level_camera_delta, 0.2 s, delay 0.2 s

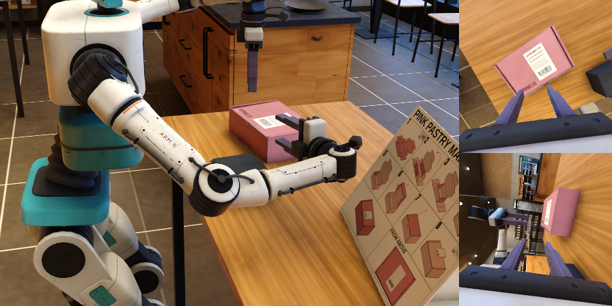R 139 570 1352, -42 9 90, 4 100 -8, 52. L 72 531 1595, 1 100 0, 0 0 -100, 63. Base. Camera 1511, 1 43 90, 100 -1 0

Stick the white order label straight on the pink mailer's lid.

R500501500500500500522 L475468523501500501507 B500500500
